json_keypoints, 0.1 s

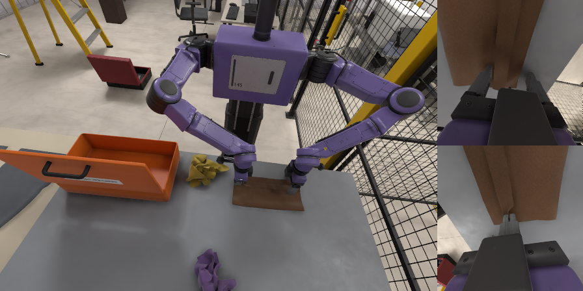R 406 -2 873, -1 0 -100, 100 6 0, 2. L 372 227 865, -1 0 -100, -100 -6 1, 75. Base. Camera 842 -62 1657, -62 -5 -78, -14 99 4
{"right": {"points": [407.1, -2.4, 993.4, 395.4, -2.6, 873.4, 417.5, -1.4, 873.3]}, "left": {"points": [373.8, 227.6, 984.7, 324.6, 224.7, 865.4, 419.5, 230.1, 864.0]}, "base": [0.0, 0.0, 0.000]}

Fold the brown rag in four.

{"right": {"points": [405.1, -2.7, 990.8, 394.4, -2.9, 870.9, 414.3, -1.8, 870.8]}, "left": {"points": [374.7, 227.8, 983.7, 325.0, 224.8, 864.6, 419.7, 230.1, 862.7]}}
